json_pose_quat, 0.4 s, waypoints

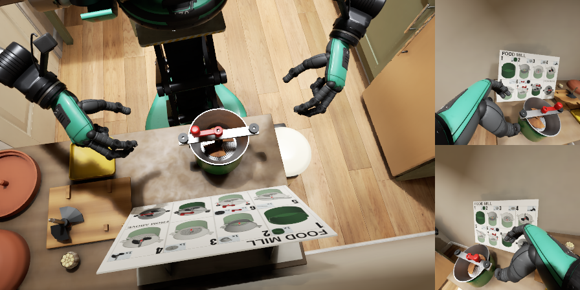R 452 -174 251, 1 74 -67, 100 -2 0, 66, tips 15 5 124, 24 84 126, 6 88 125, -10 40 66, -22 39 60. L 449 197 237, 2 -73 -68, -100 -3 0, 66, tips 15 -5 124, 24 -84 126, 6 -88 125, -10 -40 66, -21 -39 60. Base. Camera 736 -51 800, -35 9 -93, 24 97 0
{"right": {"position": [0.452, -0.174, 0.251], "rotation": [0.284, -0.652, -0.641, -0.289], "gripper": 0.066, "thumb": [0.015, 0.005, 0.124], "index": [0.024, 0.084, 0.126], "middle": [0.006, 0.088, 0.125], "ring": [-0.010, 0.040, 0.066], "little": [-0.022, 0.039, 0.060]}, "left": {"position": [0.449, 0.197, 0.237], "rotation": [0.279, 0.658, -0.639, 0.284], "gripper": 0.066, "thumb": [0.015, -0.005, 0.124], "index": [0.024, -0.084, 0.126], "middle": [0.006, -0.088, 0.125], "ring": [-0.010, -0.040, 0.066], "little": [-0.021, -0.039, 0.060]}, "base": [0.000, 0.000, 0.000]}

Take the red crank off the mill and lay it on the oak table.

{"right": {"position": [0.446, -0.109, 0.238], "rotation": [0.285, -0.641, -0.657, -0.277], "gripper": 0.048, "thumb": [0.015, 0.014, 0.124], "index": [0.024, 0.078, 0.126], "middle": [0.006, 0.076, 0.125], "little": [-0.021, 0.039, 0.060]}, "left": {"position": [0.441, 0.185, 0.218], "rotation": [0.276, 0.659, -0.641, 0.281], "gripper": 0.048, "thumb": [0.015, -0.014, 0.124], "index": [0.024, -0.078, 0.126], "middle": [0.006, -0.076, 0.125]}}
